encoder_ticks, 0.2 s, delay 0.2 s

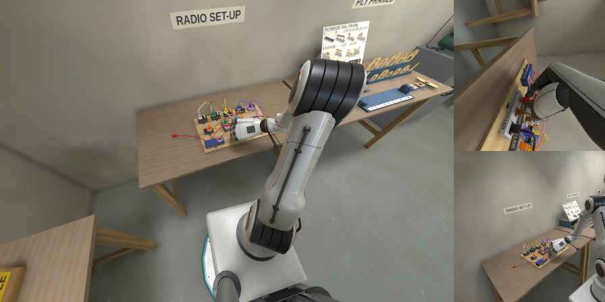R joints 32 24 122 -85 -78 5, 581 -59 56, 70 18 -69, -15 98 10, 0, tips 21 53 176, 24 83 178, 9 64 89, -14 60 80, -31 59 72. Torso joints 508. Base. Camera 11 138 715, 57 -14 -81, -25 -97 0
2413,2320,3434,1080,1164,2104,0,21,53,176,24,83,178,9,64,89,-14,60,80,-31,59,72,508,0,0,2048

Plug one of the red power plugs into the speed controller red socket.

2416,2322,3447,1099,1170,2076,0,30,88,160,30,45,159,9,63,90,-14,61,79,-31,59,72,507,0,0,2048
